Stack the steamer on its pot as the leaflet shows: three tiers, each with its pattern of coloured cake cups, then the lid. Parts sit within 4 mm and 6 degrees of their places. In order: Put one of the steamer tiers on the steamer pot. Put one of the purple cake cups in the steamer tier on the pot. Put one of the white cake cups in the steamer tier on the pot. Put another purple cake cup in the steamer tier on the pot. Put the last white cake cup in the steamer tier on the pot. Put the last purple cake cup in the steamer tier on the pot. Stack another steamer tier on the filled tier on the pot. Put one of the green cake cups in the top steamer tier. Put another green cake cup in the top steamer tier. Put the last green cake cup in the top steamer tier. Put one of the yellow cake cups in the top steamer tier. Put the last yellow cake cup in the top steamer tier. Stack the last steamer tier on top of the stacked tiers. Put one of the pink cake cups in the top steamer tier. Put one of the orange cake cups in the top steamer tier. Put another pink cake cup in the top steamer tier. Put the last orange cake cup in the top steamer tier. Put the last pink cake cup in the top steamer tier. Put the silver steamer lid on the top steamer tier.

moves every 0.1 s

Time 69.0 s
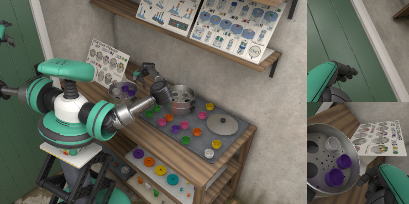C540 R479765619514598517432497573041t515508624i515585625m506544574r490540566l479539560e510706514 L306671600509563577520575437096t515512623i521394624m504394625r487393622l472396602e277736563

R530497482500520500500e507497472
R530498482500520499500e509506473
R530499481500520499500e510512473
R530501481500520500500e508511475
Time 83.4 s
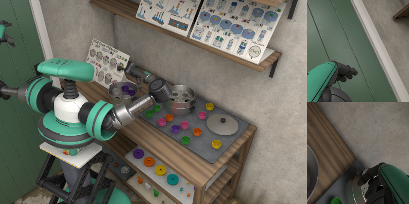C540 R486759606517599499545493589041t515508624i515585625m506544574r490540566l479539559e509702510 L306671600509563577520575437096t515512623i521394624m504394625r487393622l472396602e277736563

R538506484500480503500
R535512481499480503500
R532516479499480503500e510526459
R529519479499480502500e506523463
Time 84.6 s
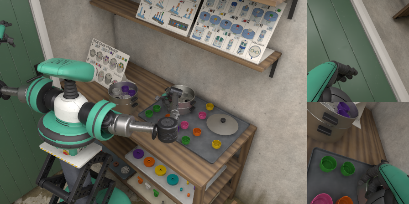C540 R520783580503600504463497593041t515508624i515585625m506544574r490540566l479539559e516728474 L306671600509563577520575437096t515512623i521394624m504394625r487393622l472396602e277736563

R521524475498480501500
R521523475498479501500
R521522475498480502500
R521521475497480502500
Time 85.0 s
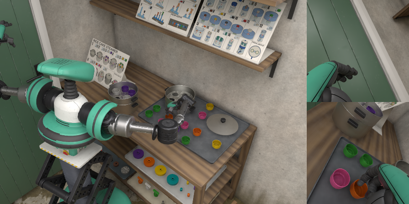C540 R529793569501600502438498578041t515508624i515585625m506544574r490540566l479539559e516731475 L306671600509563577520575437096t515512623i521394624m504394625r487393622l472396602e277736563

R520518476497482501500
R513511485498489500500
R505504495499496500500
hold
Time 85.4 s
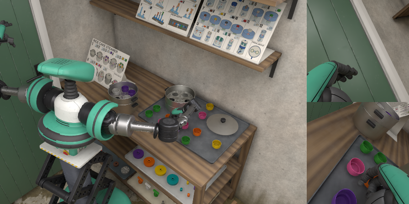C540 R535798562500600500425500567041t515508624i515585625m506544574r490540566l479539559e517731478 L306670600509563577520575437096t515512623i521394624m504394625r487393622l472396602e277736563

hold
R498505498500500499500
R497510495e500499497
R498514496
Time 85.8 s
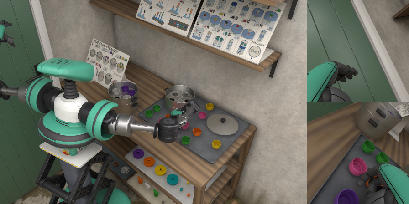C540 R534801562500600500425500566041t515508624i515585625m506544574r490540566l479539559e517731477 L306671600509563577520575437096t515512623i521394624m504394625r487393622l472396602e277736563

R500514499
R500514499
R500510500
R500506500
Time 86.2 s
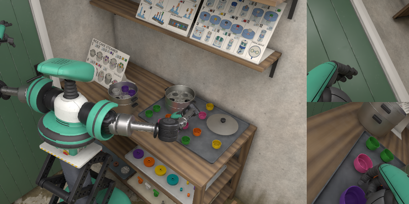C540 R534806561500600500425500566041t515508624i515585625m506544574r490540566l479539559e517732478 L306671600509563577520575437096t515512623i521394624m504394625r487393622l472396602e277736563

hold
hold
Rt500503500i500497500
Rt500505500i500495500
Rt500505500i500495500
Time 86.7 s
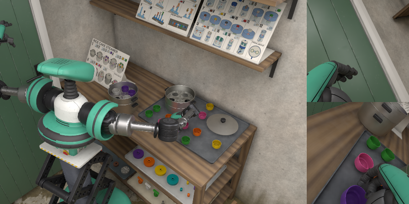C540 R534807561500600500425500566038t515511624i515583625m506544574r490540566l479539559e517732479 L306671600509563577520575437096t515512623i521394624m504394625r487393622l472396602e277736563

Rt500504500i500495500
Rt500503500i500495500
Rt500503500i500495500
Rt500504500i500495500
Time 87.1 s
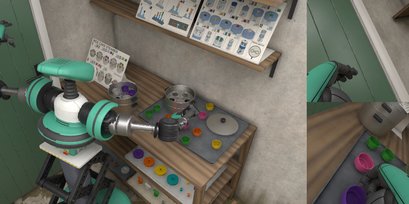C540 R534807561500600500425500566030t515515624i515577625m506544574r490540566l479539559e517732478 L306671600509563577520575437096t515512623i521394624m504394625r487393622l472396602e277736563

Rt500499500i500499500
Rt501505499i501495499m500500499
Rt501511499i502489499m500500497r500500497l500500497
Rt501515498i502486498l501500497
Rm500500497r500500497
Rt501515498i501485497m500500497r500500497l501501498
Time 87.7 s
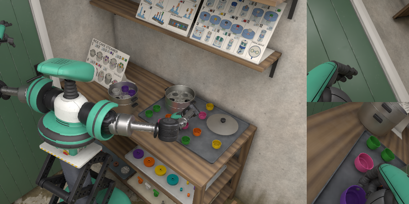C540 R534807561500600500425500566027t515517624i516574626m506544571r490540563l479539557e517732478 L306671600509563577520575437096t515512623i521394624m504394625r487393622l472396602e277736563

Rm500500497l500500498
Ri501485497m500500497r500500497l500500498
R500498500m500500497r500500497l500500498
R500489500
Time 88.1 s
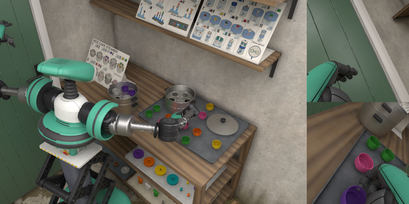C540 R534806561500600500425500566027t516517624i515574625m506544567r491540559l479540554e517732478 L306671600509563577520575437096t515512623i521394624m504394625r487393622l472396602e277736563

R498478501m500500497r500501498l500501498
R490469504
R481466508
R470468513m500501498r499501499l500501499
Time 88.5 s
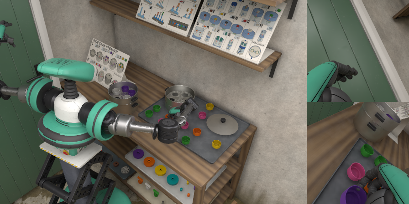C540 R530795563500600500425500566027t516517624i515574625m506544564r491541557l479540552e516731475 L306670600509563577520575437096t515512623i521394624m504394625r487393622l472396602e277736563

R461471518
R458473520
R458474521500500500500t500515497r500501499
R458474521
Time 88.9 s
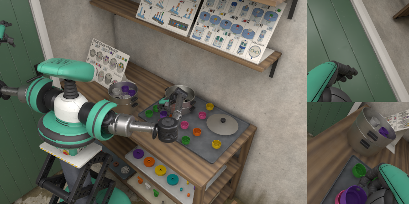C540 R513783571501600500425501566027t515517624i515574625m506545562r490542556l478541551e516729476 L306671600509563577520575437096t515512623i521394624m504394625r487393622l472396602e277736563

R458473522
R458473523
R458474524e502486521
R459476525e499483524
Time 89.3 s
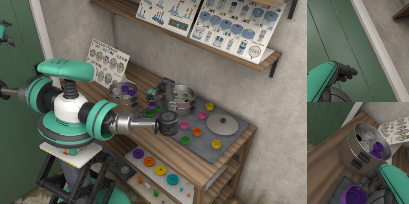C540 R495772580501600499425501566027t515518624i515574625m506545562r490542556l478541551e517724483 L306671600509563577520575437096t515512623i521394624m504394625r487393622l472396602e277736563

R459477526e499481527
R457482526501501500500e498483528
R456485527501502500500e496483531
R455491527e494484534
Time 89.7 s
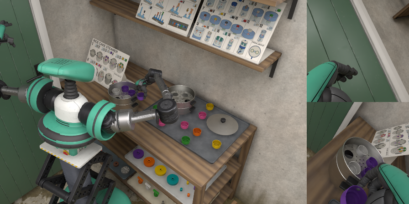C540 R477764591501600500426501567027t515518624i515574625m506545562r490542556l478541551e516716496 L306670600509563577520575437096t515512623i521394624m504394625r487393622l472396602e277736563

R454497527501502501500e492486536
R453503526e490487536
R453506525
R453510524500501500500
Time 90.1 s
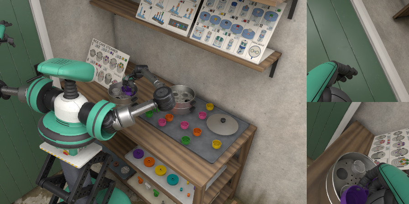C540 R457765602500600499427500568027t515518624i515574625m506545562r490542556l478541551e512711512 L306670600509563577520575437096t515512623i521394624m504394625r487393622l472396602e277736563

R454512523e482491539
R457512520e481492535
R464510516e484495527
R479507509e490498516
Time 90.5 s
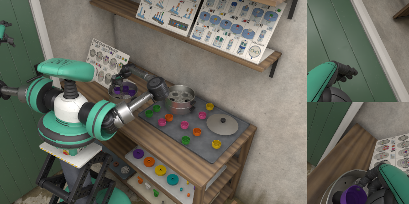C540 R439770611500600499428501569027t515518624i515574625m506545562r490542556l478541551e505707527 L306671600509563577520575437096t515512623i521394624m504394625r487393622l472396602e277736563

hold
R501500500
hold
R500501500501500500500
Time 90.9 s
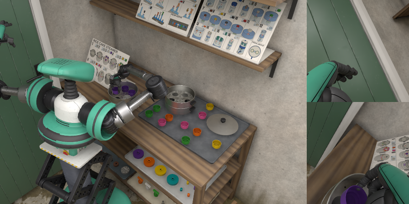C540 R438770612500600499428500569027t515518624i515574625m506545562r490542556l478541551e504707528 L306670600509563577520575437096t515512623i521394624m504394625r487393622l472396602e277736563

R500505502
R500510503
R500517502
R501523501
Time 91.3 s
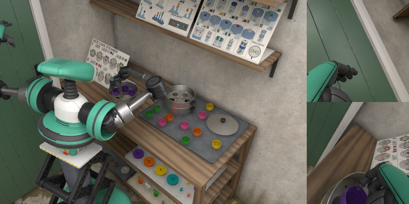C540 R438774613500600500428500569027t515518624i515574625m506545562r490542556l478541551e504709530 L306671600509563577520575437096t515512623i521394624m504394625r487393622l472396602e277736563

R500524500
R500521500e499506505
R500517500e499503503
R500513500e499503503
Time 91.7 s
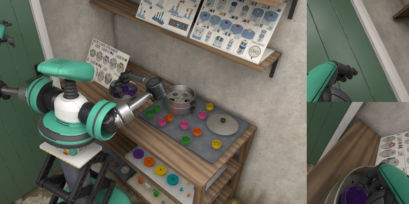C540 R438783613500600500428500569027t515518624i515574625m506545562r490542556l478541551e504712532 L306671600509563577520575437096t515512623i521394624m504394625r487393622l472396602e277736563

R500510500e500504502
R500507500e500504501
R500504500e500501501
hold
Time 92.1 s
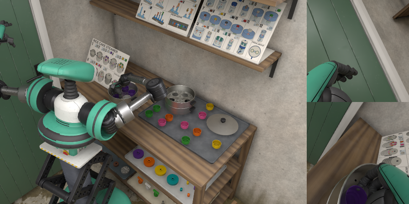C540 R438786613500600500428500569027t515518624i515574625m506545562r490542556l478541551e504713532 L306670599509563577520575437096t515512623i521394624m504394625r487393622l472396602e277736563

hold
hold
R500500500500500500500
hold
hold
hold
R500500500
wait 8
Rt500508499i501492499
Rt500501500i500499500
R500500500t500499500i500501500
Rt500499500i500501500
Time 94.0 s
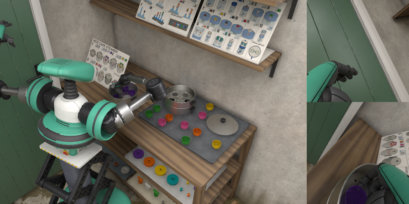C540 R438786613500600500428500569030t515515624i515576625m506545562r490542556l478541551e504713532 L306671600509563577520575437096t515512623i521394624m504394625r487393622l472396602e277736563

Rt500499500i500502500
Rt500498500i500502500
Rt500494500i500507500m500499504r500498502l500499502
Rt500495500i500506500m500498507r500498506l500499503
Rt500498500i500503500m500499509
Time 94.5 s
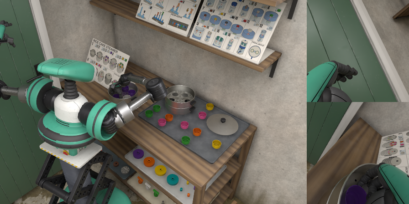C540 R438786613500600500428500569038t515510624i515582625m506543568r490540560l478540554e504713532 L306671600509563577520575437096t515512623i521394624m504394625r487393622l472396602e277736563

Rl501499505
R500495500t500501500m500501504r500500502
R500486500m500500502r500500502l501499504
R503476500499501500500m500500502r500500502l500500502
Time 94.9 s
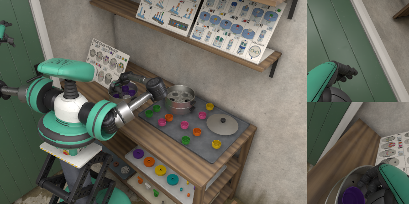C540 R438784613500600501428500569037t515511624i515582625m506544573r490540563l479539558e504712532 L306671600509563577520575437096t515512623i521394624m504394625r487393622l472396602e277736563

R508467500499505500500r500500502
R515464500500510500500t500495500i500505500r500500502l500500501e502481484
R523468501500515500500t500490500i500511500e502479481
R530475502500518500500t500485500i500515500e503482479
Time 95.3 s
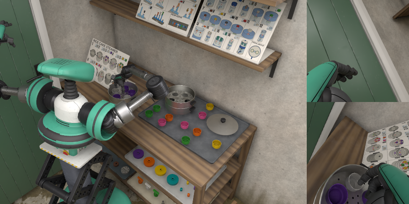C540 R445769613500600500440500580048t515504624i514591626m506544574r490540566l479539560e505705525 L306671600509563577520575437096t515512623i521394624m504394625r487393622l472396602e277736564

R535479503500519500500t501484500i501515499e504486479
R537482503500519500500t500488499i501511498e503488481
R538484504500519500500e502489483
R538488504500519500500e501491485
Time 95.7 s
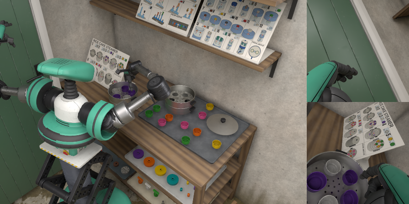C540 R461762614499600500465499593070t515489623i515604624m506544574r490540566l479539560e506700517 L306670600509563577520575437096t515512623i521394624m504394625r487393622l472396602e277736563

R539491505500519499500t500499500i500501500
R539494505499519499500
R540497506500519499500
R541500506500519499500e505506495
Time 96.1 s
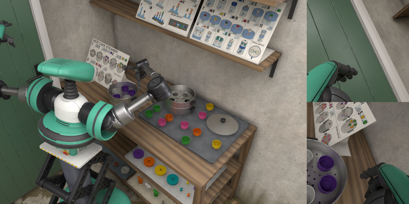C540 R478760617500600500492500600071t515489623i515605624m506544574r490540566l479539560e506698513 L306671600509563577520575437096t515512623i521394624m504394625r487393622l472396602e277736564

R540502505500519500500
R540505506500519500500e505509499
R540507506500519499500e503507502
R539509506500519499500e503508504
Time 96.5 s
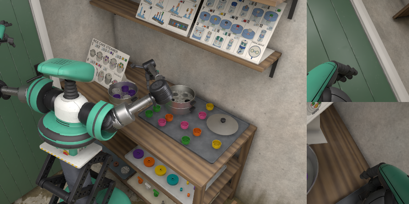C540 R495762619499600500519500598071t515489623i515605624m506544574r490540566l479539560e509702512 L306670600509563577520575437096t515512623i521394624m504394625r487393622l472396602e277736564

R538510507500519499500e504512505
R538512507500519499500e502510507
R538514506500519499500e500507509
R537513507500519499500e500509510
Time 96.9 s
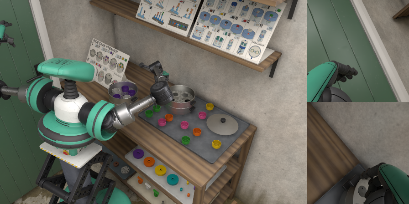C540 R511767622499600500545500589071t515489623i515605624m506544574r490540566l479539560e509706515 L306670600509563577520575437096t515512623i521394624m504394625r487393622l472396602e277736564

R537514507500519499500e501514512
R537515507500519499500e498510514
R537514507500519499500
R536514507500519499500
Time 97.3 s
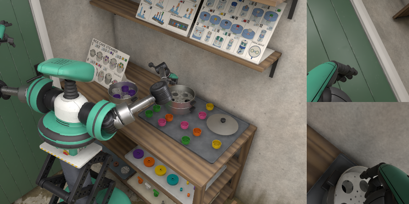C540 R526773625499600500568500573071t515489623i515605624m506544574r490540566l479539560e509710521 L306670600509563577520575437096t515512623i521394624m504394625r487393622l472396602e277736563

R537513506500519499500
R537512506500519499500e494516519
R536511506501519499500e494519521
R529509505501515500500
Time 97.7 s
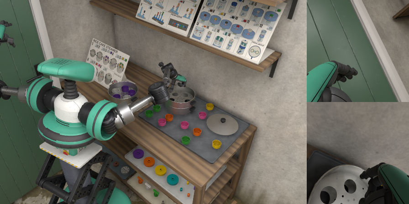C540 R542778628499600501586500552071t515489623i515605624m506544574r490540566l479539560e507717529 L306670600509563577520575437096t515512623i521394624m504394625r487393622l472396602e277736564

R515504503
R504501501500502499500
R499499500
hold
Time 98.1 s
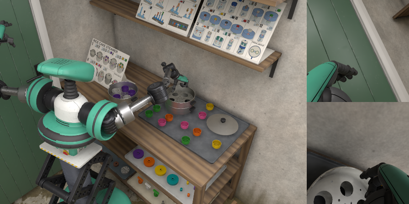C540 R544778628500600501587500549071t515489623i515605624m506544574r490540566l479539560e505718532 L306671600509563577520575437096t515512623i521394624m504394625r487393622l472396602e277736563

hold
hold
Ri502500500m499501509
Ri505501500m498507529
Rt500499500i507501500m499535546
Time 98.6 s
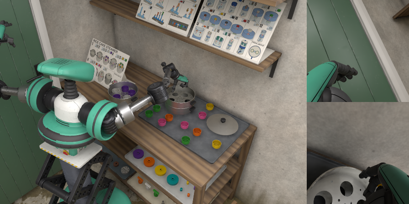C540 R544778628500600501587500549072t515489623i519605624m505546596r490540566l479539560e505718532 L306671600509563577520575437096t515512623i521394624m504394625r487393622l472396602e277736563

Ri506501500m500554538
Rm500548518
Rm502530503
Rm501513500
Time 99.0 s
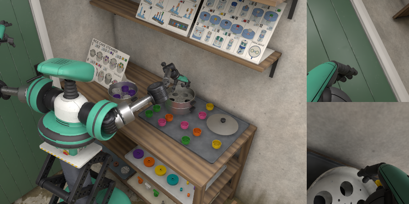C540 R544779628500600501587500549096t515488623i524606624m505603625r490540566l479539560e505718532 L306671600509563577520575437096t515512623i521394624m504394625r487393622l472396602e277736563

hold
R499502499t500505501i500492501m501495500
R495506497499499500500t500508501m500495500
R494514496m500495500
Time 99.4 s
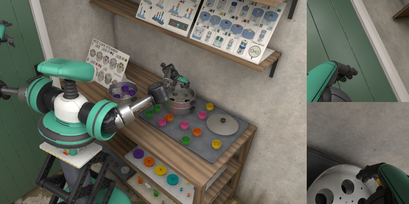C540 R543780627500600500587500549090t515494624i523598625m506601625r490540566l479539560e506718532 L306671600509563577520575437096t515512623i521394624m504394625r487393622l472396602e277736563

R496524497t500503501m500499500
R499529499t500501500m500497500
R500529500
R500524500e499508504
